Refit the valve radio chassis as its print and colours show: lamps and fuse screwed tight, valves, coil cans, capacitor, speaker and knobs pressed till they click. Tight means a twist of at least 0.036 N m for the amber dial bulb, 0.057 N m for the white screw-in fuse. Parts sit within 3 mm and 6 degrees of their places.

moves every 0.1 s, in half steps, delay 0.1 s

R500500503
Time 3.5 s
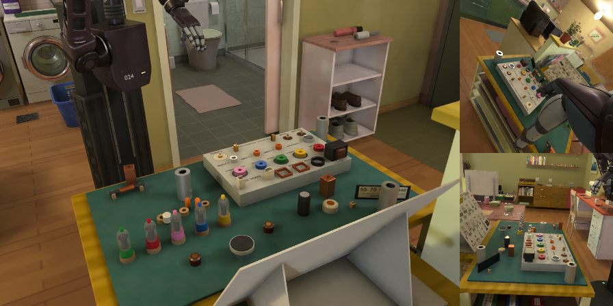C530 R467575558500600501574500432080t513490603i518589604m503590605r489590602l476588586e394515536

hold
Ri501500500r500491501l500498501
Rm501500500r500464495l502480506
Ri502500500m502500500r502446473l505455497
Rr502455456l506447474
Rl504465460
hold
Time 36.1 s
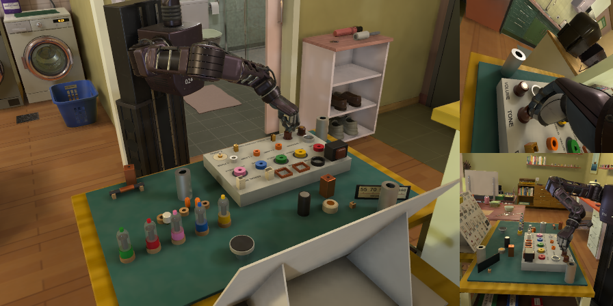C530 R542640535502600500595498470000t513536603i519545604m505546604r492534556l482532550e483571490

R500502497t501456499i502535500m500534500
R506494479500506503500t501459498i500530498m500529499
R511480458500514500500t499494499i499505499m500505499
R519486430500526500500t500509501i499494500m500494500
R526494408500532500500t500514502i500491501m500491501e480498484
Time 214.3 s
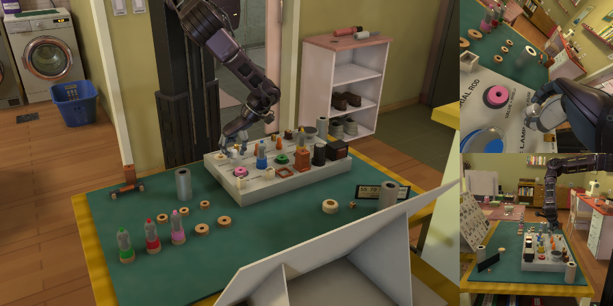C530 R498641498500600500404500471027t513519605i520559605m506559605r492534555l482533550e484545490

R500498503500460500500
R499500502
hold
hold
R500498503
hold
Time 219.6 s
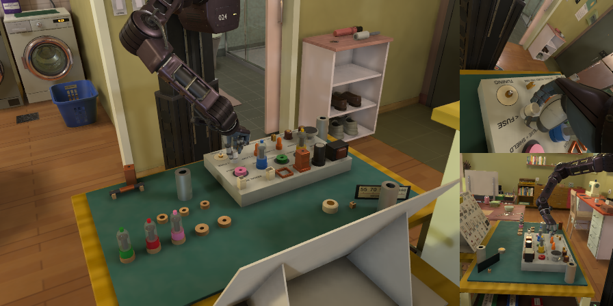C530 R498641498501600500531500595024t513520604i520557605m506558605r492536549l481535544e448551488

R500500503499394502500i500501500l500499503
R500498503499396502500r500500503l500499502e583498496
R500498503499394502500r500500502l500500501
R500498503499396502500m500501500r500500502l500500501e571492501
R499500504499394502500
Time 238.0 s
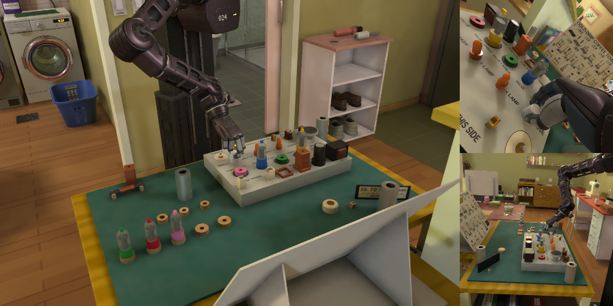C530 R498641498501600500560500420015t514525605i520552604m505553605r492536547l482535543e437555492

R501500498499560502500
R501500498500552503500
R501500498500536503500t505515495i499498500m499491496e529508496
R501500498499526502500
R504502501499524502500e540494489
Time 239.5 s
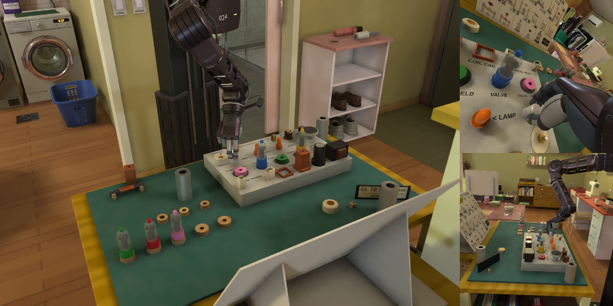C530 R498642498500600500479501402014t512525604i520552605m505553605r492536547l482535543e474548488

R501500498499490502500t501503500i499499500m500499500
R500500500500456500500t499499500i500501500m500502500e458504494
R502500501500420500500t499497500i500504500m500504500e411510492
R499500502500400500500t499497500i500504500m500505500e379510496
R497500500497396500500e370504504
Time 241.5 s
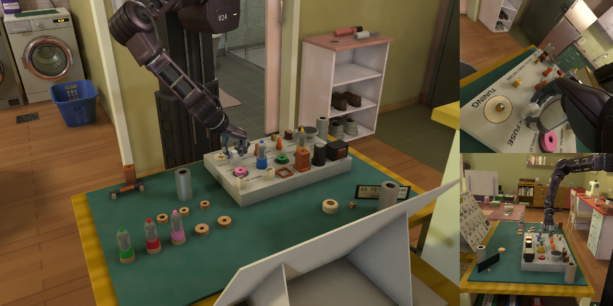C530 R498642498500600500589500546026t513520604i520559605m505558605r492534555l482533550e439545489

R500498503
hold
R500498503
R500498503
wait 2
R500498503500502500500t500504500i500496500m500496500
R500498503500504500500
R500498503500506500500t500504500
R502498501500512500500t500504500i500496500m500497500
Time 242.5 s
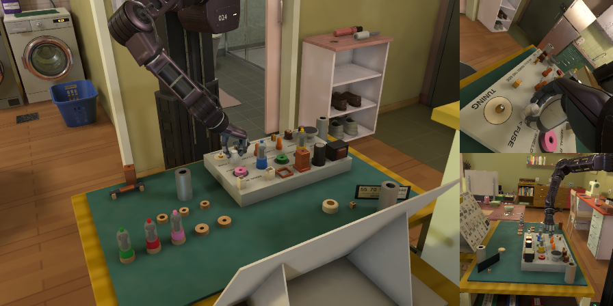C530 R498641498500600500590500545020t513522604i520556605m505555605r492534555l482533550e439545489

R500500500500540500500t500505499i500499500m500499500
R499498502500572500500t502519494i499492498m500492497r500500498l501500499
R500498503500592500500t504532485i498486494m500486493l501500498e483496504
R502498504500596500500t506533483i498483493m500485492r500500497e476518511
R502498504499596502500i497483493m499486493l500500498e475534515
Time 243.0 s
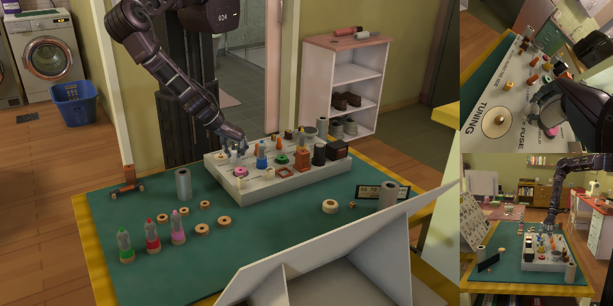C530 R497642498501600500600499493013t509526603i520553604m506552604r492534554l482533549e435545490

R502498504499594502500t510530486i497486495m498486494r500500498l500500498
R503498503500596500500t512525489i497488496m498486494r500500498
R503496503500588500500t515520493i498491497m500490496r500500498l500500498
R503496505500558500500t516514496i499493498m501496498r500500498
Rt515508498i499495498m500501500r500500498l500501498
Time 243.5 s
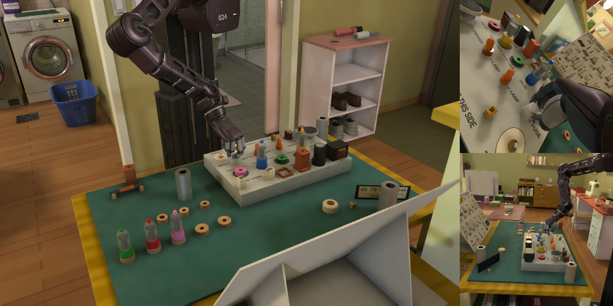C530 R497642497500600500564500423005t505531602i520553605m505547603r492534551l482533546e437553491

R508496509500504500500t508503500i499497500m500502501r500500498
Rt507501500i499498499m500503501r500501498l500501498
Rt507499501i499498500m500503502
Ri500498500m500503501r499501500l500501500
R508500506t507498501i499500500m500504501r500500501l500500501
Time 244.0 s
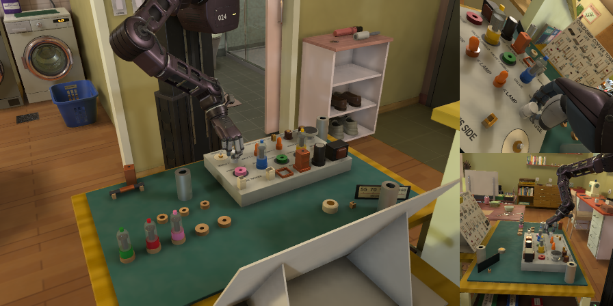C530 R497641498499600500560500420012t507528603i520554605m505550604r492534548l482534543e438554491

R507502504t506495501i500503500m500507501r500499505l501499504
Rt505493501i500506500m501508501r500499504l501497504
R504496501t503493500m500507500l500499505
R502478501r500500502
R500454500t500498500m500502500r500500502l500500502
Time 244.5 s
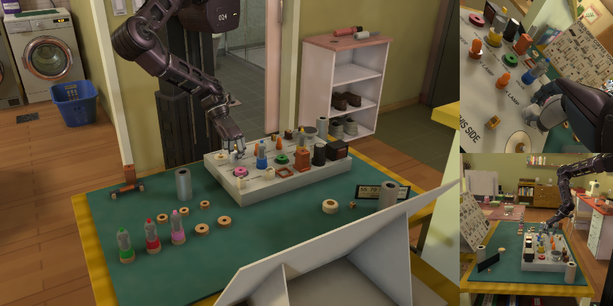C530 R498641498500600500561500420028t513519605i520560606m505560605r492534552l482533548e438553491

R499434502
R503422503r500500502
R513420500500494500500
R524424496500488500500
R542444490500478500500e501472496
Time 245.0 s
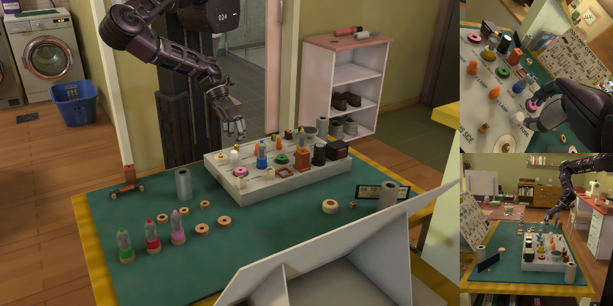C530 R499623498500600500563500422030t513518605i520561606m505561605r492533555l482533550e430544492

R557466487500470500500
R564486485500466500500
R563494487500466500500
R550498489500474500500
R536498494500482500500
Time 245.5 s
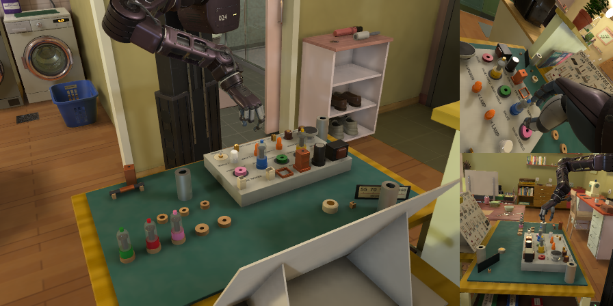C530 R513617494500600500581500441030t513518605i520561606m505561605r492533555l482533550e437542489

R517500498
R506500499498496499500
hold
R500500503
B500500499
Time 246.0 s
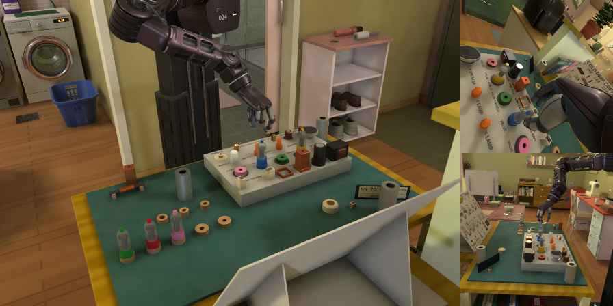C530 R516617493500600500585500447030t513518605i520561606m505561605r492533555l482533550e439542489

B499496490
B498490474
B496482456
B494477442
B493474434
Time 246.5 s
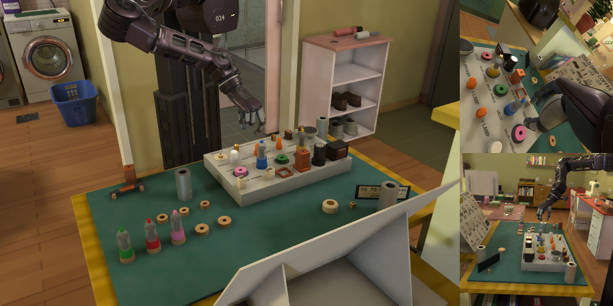C530 R503617487500600500579500439030t513518605i520561606m505561605r492533555l482533550e421542489

B493475435
B494478442
B495483454
B498489472
B499495487
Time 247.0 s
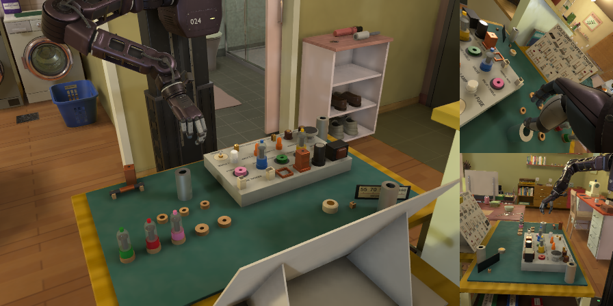C530 R467617477500600500565500424030t513518605i520561606m505561605r492533555l482533550e392542495

B501494485
B501489470
B501482452
R491500498 B501477440
B501474434
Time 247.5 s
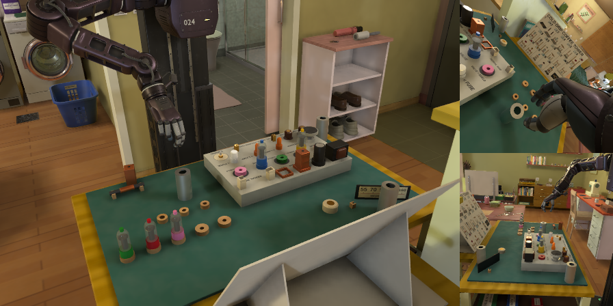C530 R451617473500600500557500418030t513518605i520561606m505561605r492533555l482533550e374542500

B501474435
B501478444
B501484458
B501492477
hold
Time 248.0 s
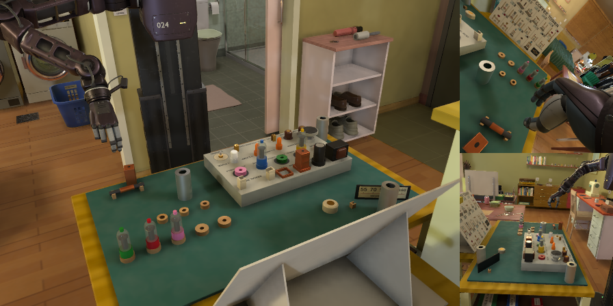C530 R417617471500600500540500408030t513518605i520561606m505561605r492533555l482533550e350542511

hold
hold
hold
hold
hold
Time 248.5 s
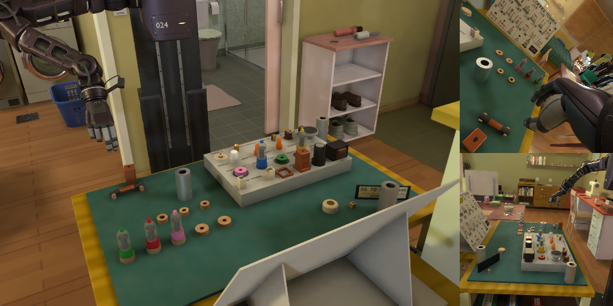C530 R417617471500600500539500408030t513518605i520561606m505561605r492533555l482533550e350542511

hold
hold
hold
hold
Re497504503
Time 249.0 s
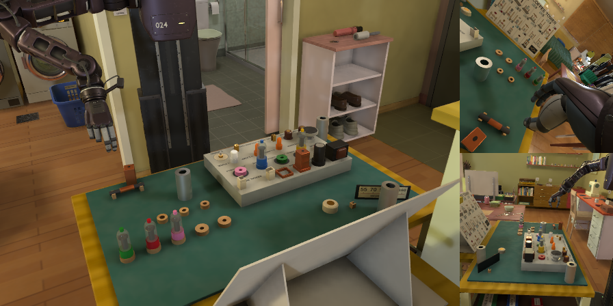C530 R417617471500600500539500408030t513518605i520561606m505561605r492533555l482533550e350542511

R502498501e496508505
Re492508506
Re491512508
Re491514508
Re490516510
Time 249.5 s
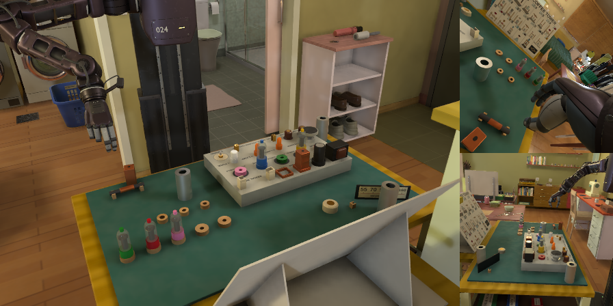C530 R416617471500600500539500408030t513518605i520561606m505561605r492533555l482533550e349545512

R502498501e492522509
Re491524511
Re491526511
Re492524509
Re491528511
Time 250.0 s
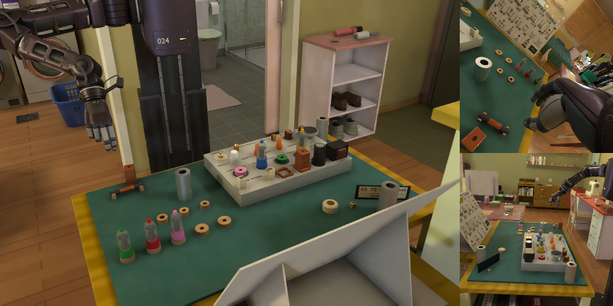C530 R416617471500600500539500408030t513518605i520561606m505561605r492533555l482533550e347551514

Re491528511
Re492526509
Re494524508
Re494524508
Re495524506
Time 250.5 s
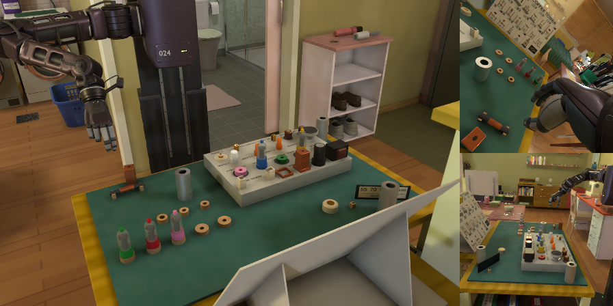C530 R417617471500600500539500408030t513518605i520561606m505561605r492533555l482533550e345557516

Re494524508
Re496524507
Re496522507
R502500501e496522507
Re498528506
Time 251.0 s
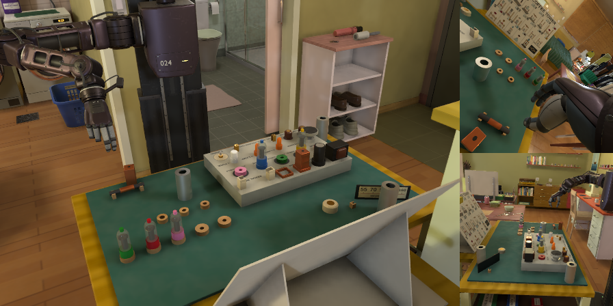C530 R416617471500600500539500408030t513518605i520561606m505561605r492533555l482533550e345563517

Re498534506
Re499534504
R502500501e500528503
Re497522503
Re502516501
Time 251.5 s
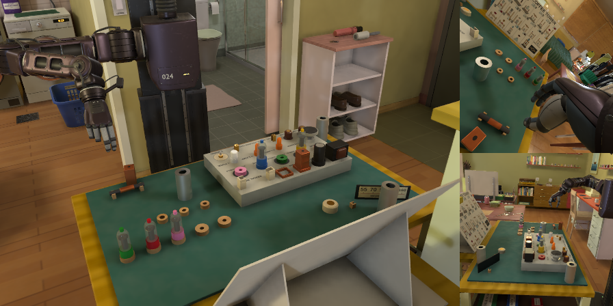C530 R416617471500600500539500408030t513518605i520561606m505561605r492533555l482533550e344571518

hold
Re502508501
hold
hold
hold
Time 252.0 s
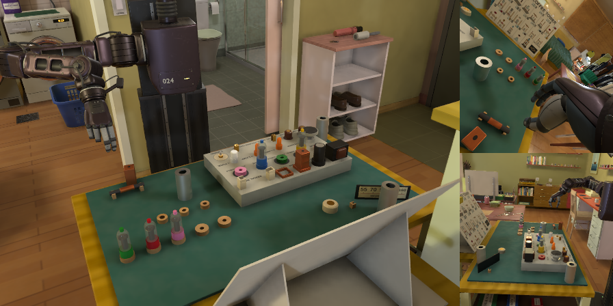C530 R416617471500600500539500408030t513518605i520561606m505561605r492533555l482533550e344572518

hold
R503502503500498500500t500499500
R504502508500484500500t500491500i500509500m500509500
R506502515500466500500
R505500519500454500500
R507502524500446500500
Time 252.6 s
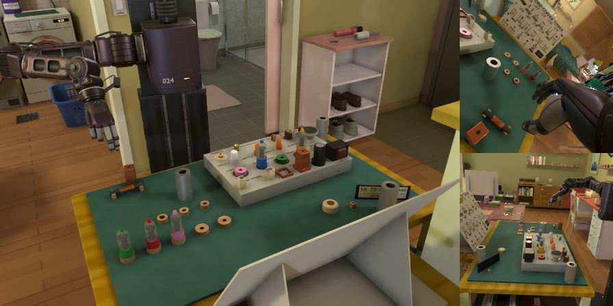C530 R417617474500600500557500418046t513510605i520569606m505569605r492533555l482533550e342573521

R507504526500440500500
R508506528500436500500
R508508528500434500500
R508510528500432500500
R507516529500432500500
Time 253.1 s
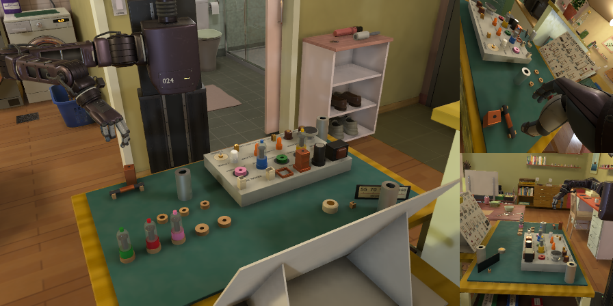C530 R419619481500600500592500461047t513509605i520569606m505570605r492533555l482533550e341575524

R509520530500432500500
R509530530500432500500
R508540528499434502500
R507558524499444502500e519502474
R506570518500458500500
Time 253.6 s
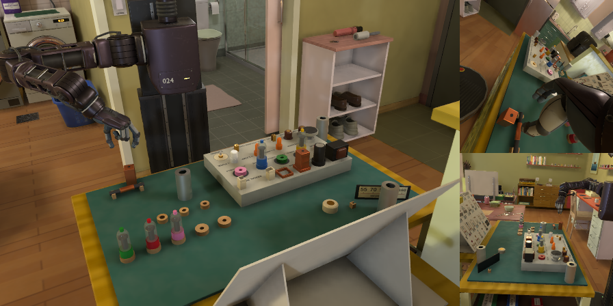C530 R420628488500600500598500517047t513509605i520569606m505570605r492533555l482533550e344576518

R504570511500476500500
R503558505500490500500
R502534501
hold
hold
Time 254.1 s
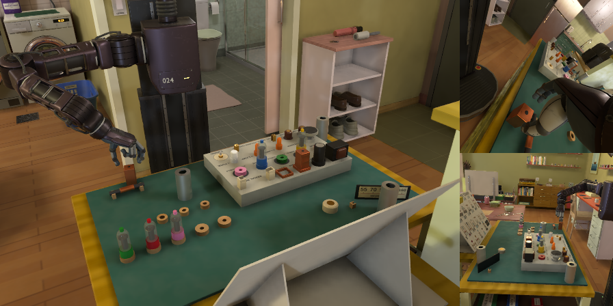C530 R420640489500600500596500528047t513509605i520569606m505570605r492533555l482533550e346579515

hold
R499514502t500505500i500498500m500498500
R499530502t501520497i499491499m500491498r500501499l500500499
R500536503t500508499i500497499m500496499r500501500l500501500
R502532501t501522494i499488498m500488497r500500498l500501499
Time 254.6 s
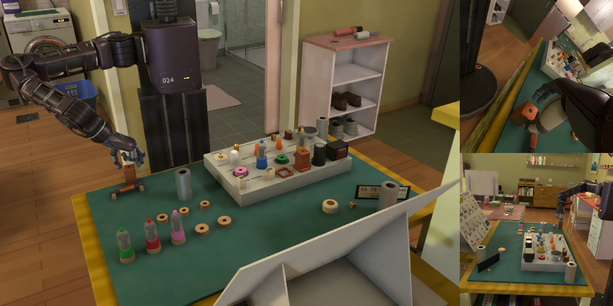C530 R420645489500600500596500528029t513522603i519564605m505564604r492534555l482533549e347580514

R500520503t499491501i500502500m500502501r500500501l500500501
hold
Rt499488502i501504501
Rt500494501
Rt500506500i500496500m500495500
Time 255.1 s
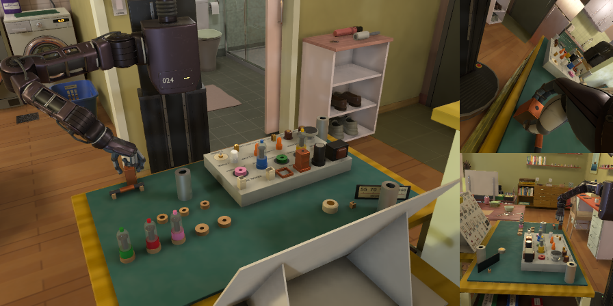C530 R420647489500600500596500528041t512512605i520566605m505566605r492534555l482533550e347581514

Rt500507500m500495500
Ri500495500m500495500
Rt500505500i500495500m500495500
Rt500501500i500500501m500499500
Rt501512497i499495499m500495498r500500499l500500499
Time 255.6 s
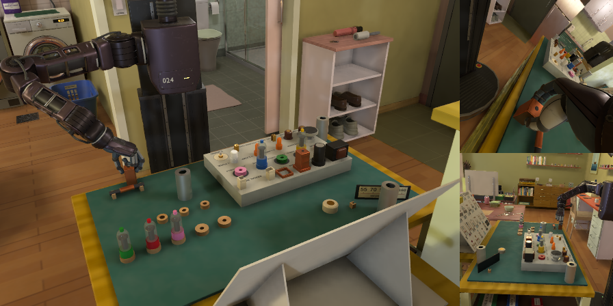C530 R420647489500600500596500528028t512519605i520560606m505560605r492534556l482533550e347581514

Rt503525491i499489497m499489496r500500497l501500498
Rt503529489i499486496m499486495
R503496500t502524491i499488496m499488495l501500498
R503472500t502523492i498487496m500487495r500500498l501500498
R502446501t502520493i499488497m500488496r500500498
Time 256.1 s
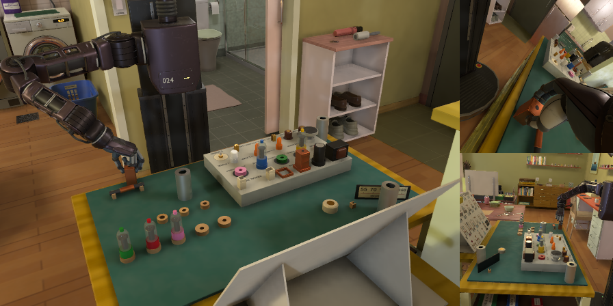C530 R420645489500600500596500528024t513522604i520559605m505559605r492534553l483533548e347580514

R502422501t501518494i499490498m500490497r500500498l500500498
R503412503t501516496i499492499m500492498r500500498l500500498
R504406501t501514496i499493498m500493498r500500498l500500498
R510406500500504500500t501512497i499494499m500494498r500500498l500500498e499472504
R535418498500512500500t500510498i500495499r500500498e510470488
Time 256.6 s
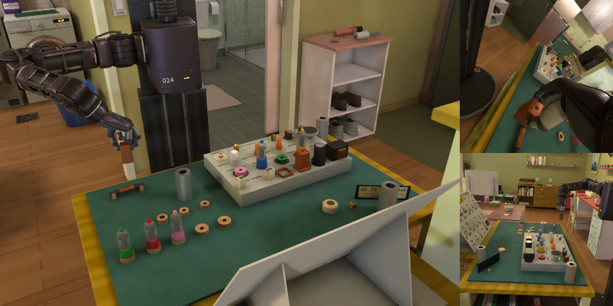C530 R421623489500600500596500527025t512522604i520559605m505559605r492534550l483533545e345575517

R565436496502522501500l500501499e528466466
R592462492502530501500t501512497i500494499r499501499l500501499e542472449
R607484489500536500500e554468441
R614498490498540499500l500501499e569470435
R616500491498540499500t501512497r500501499e579468435
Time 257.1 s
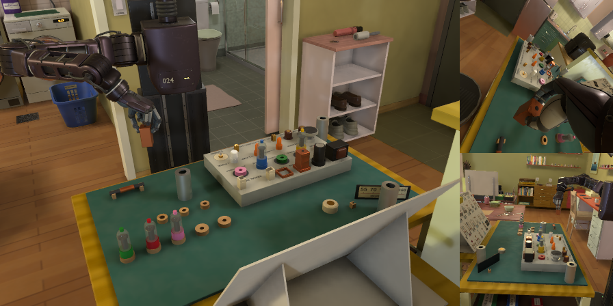C530 R443614487499600500600501500025t512521604i520559605m505559605r491535548l482534543e357566504

R616500491500540497500e589464439
R616500491500540497500e601466443
R614500490498540499500
R616500491498540499500
R614500490498540499500
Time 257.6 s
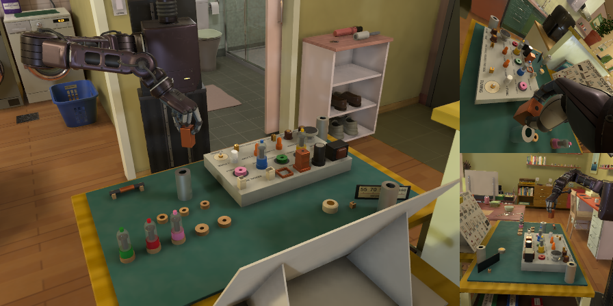C530 R472614484499600500594501466025t512521604i520559605m505559605r492535547l482535543e385558489

R614502490498540499500
R614500490498540499500e628492483
R617500490498540499500e633492495
R616502491498540499500e633498505
R614502493498540499500e629506516
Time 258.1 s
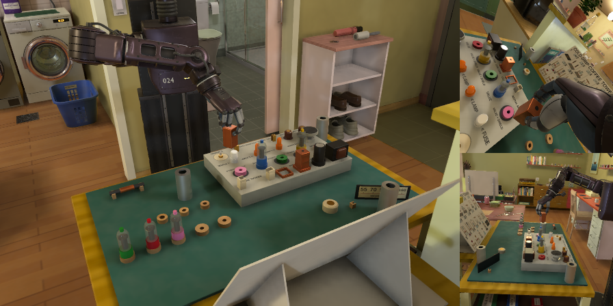C530 R502614481499600500576501435025t512521604i520559605m505559605r492535547l482535543e418556486

R614500490498540499500e631510527
R616502491498540499500e630528534
R607516492498538499500e619560535
R594534492500534500500e605574539
R562558494500522500500e573572531
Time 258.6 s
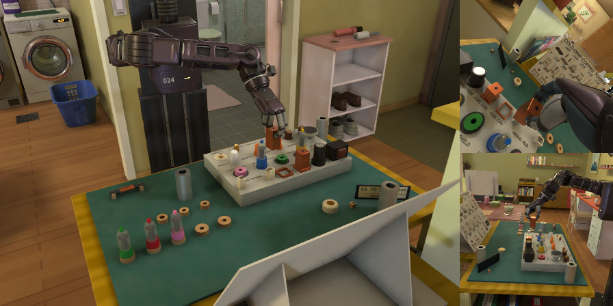C530 R529617479500600501551501414025t512521604i520559605m505559605r492535547l482535543e449566495

R533572498498512499500e540572517
R511572499e516566506
R503558500e503550503
R499534502e500530500
R499512502
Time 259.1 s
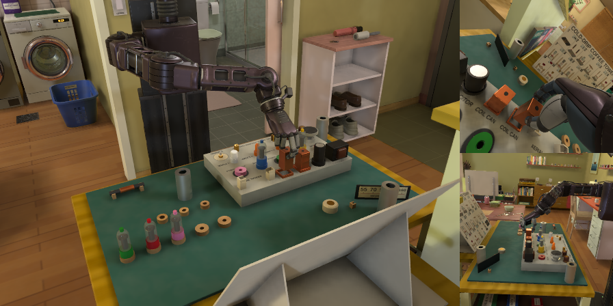C530 R534632479500600500546500411025t512521604i520559605m505559605r492535547l482535543e455579497

hold
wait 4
R497498503
hold
R499500502
hold
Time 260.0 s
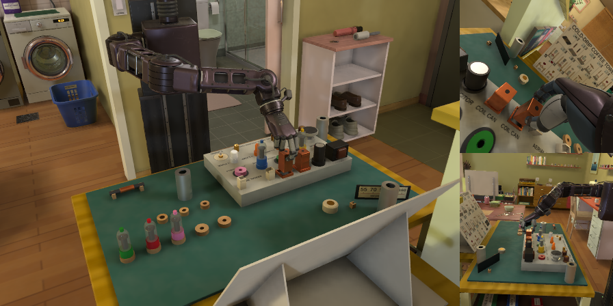C530 R533632479500600500546500411025t512521604i520559605m505559605r492535547l482535543e454580497

hold
R497504503502500501500
R496510502503498500500
R496510502
R499508502
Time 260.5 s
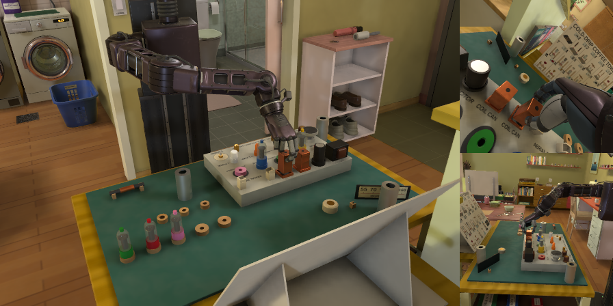C530 R533634479500600501547501412025t512521604i520559605m505559605r492535547l482535543e454581497

R499508502
R500510503
hold
hold
hold
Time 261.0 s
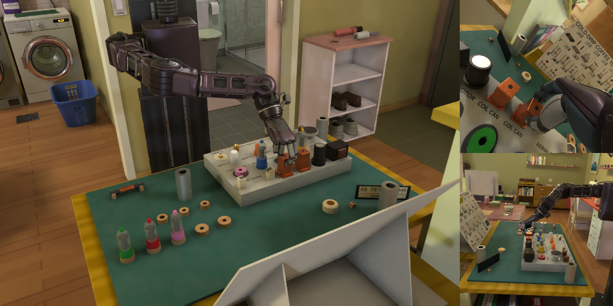C530 R533636479500600501547501412025t512521604i520559605m505559605r492535547l482535543e454582497

R499500502t503523492i498489497m499489496r500501501l500500501
R499502502t505537482i497481493m499481492
R499506502t507544474i497476491m499477489
R500512500r500500499
R500518500i498476491m499477489l500500499e503524503
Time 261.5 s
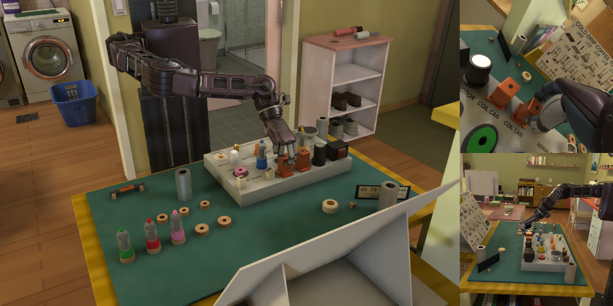C530 R533636479501600501547501412023t513523604i519559605m506558605r492536548l482535544e454582497

R500524500e500532503
R500530500
R500534500t506542476i498477492m497478491
R500534500t506541477i498478492m497479491
hold
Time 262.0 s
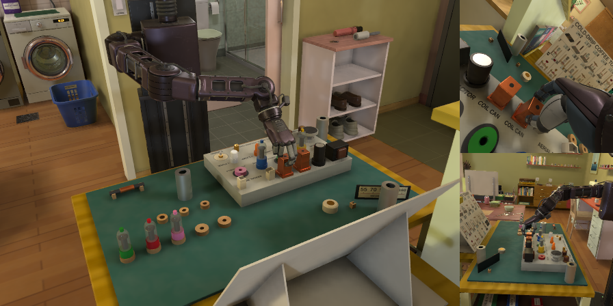C530 R533637479502600500547499412023t513523604i521558605m506558604r492536547l482535543e453586497

R501532498t505540478
hold
R500530500
R500518500
R500506500t506541477
R500498500
R500494500
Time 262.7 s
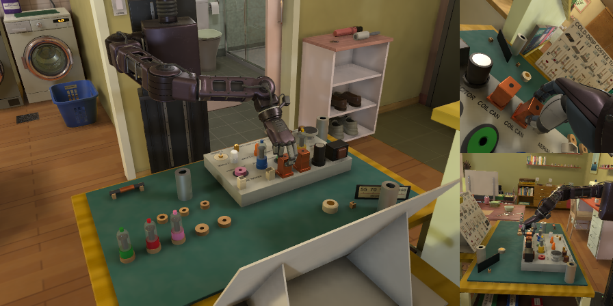C530 R533637479501600501547500412023t513522604i521558605m506558604r492536547l482535543e453585497

hold
Rt505540479i497480493m498480492
Rm498481492
Rt505539480i497481494
Rt503531488i498486496m500486495
R499498502t501511498i499495499m500495499
R499500502t500499500i500501500m500501500
Rt500497500i501503500m500503500
R499496502t500496499i501505500m500505500
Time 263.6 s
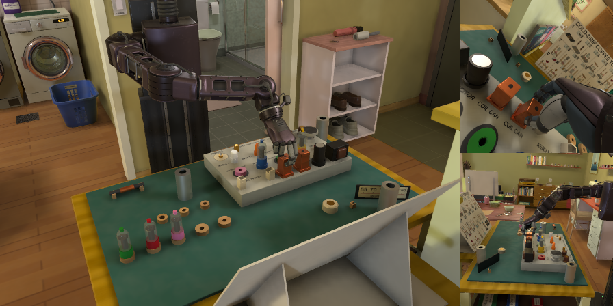C530 R533636479500600501547501412027t513519605i520559605m505559605r492536547l482535543e453585497

R496476502t500488499i500513500m500512500r500500503l500500502
R490450502t500490499i499509500m500509500r500499503l500499503
R472434503t500494500i499504500m500504500r500498506l501498505e472448477
R446434502r500500504l500499503
R419452501t500501501m500499500r500500503l500500503e425440462
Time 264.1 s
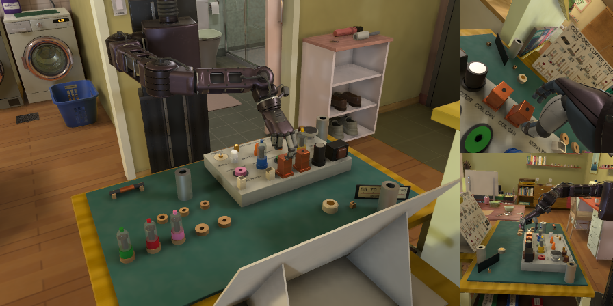C530 R529626479501600501547501412047t512509604i520569605m505569605r492534551l482533547e447576493

R401476501r500500502l500500502e411438463
R391492501t500501500r500499503l501500502e405430471
R389498502r500500502e409430482
R388500501r500500501e402444487
R388500501500502503500l500500501e406450495
